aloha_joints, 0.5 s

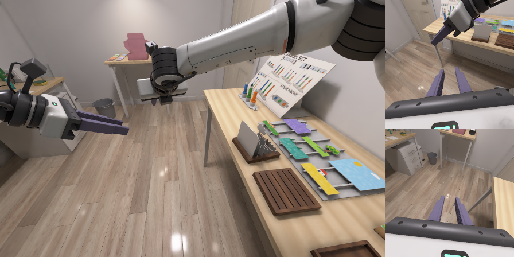R joints 125 10 -122 88 -106 48 81, 654 5 1025, 76 14 -64, 18 -98 0, 33. L joints 121 60 -115 111 -63 37 -16, 526 124 1013, 42 -65 -64, -84 -54 0, 34. Torso joints 287. Base. Head -12 38. Camera 154 -18 1269, 77 -16 -62, -21 -98 0
[2.105, 1.041, -2.007, 1.939, -1.100, 0.652, -0.281, 0.27, 2.176, 0.171, -2.125, 1.538, -1.853, 0.845, 1.413, 0.26, 0.287, 0.000, 0.000, 0.000, -0.208, 0.663]

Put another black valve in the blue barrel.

[2.106, 1.040, -2.008, 1.941, -1.104, 0.650, -0.276, 0.27, 2.177, 0.174, -2.125, 1.542, -1.855, 0.845, 1.415, 0.26, 0.287, -0.001, 0.000, -0.136, -0.208, 0.663]
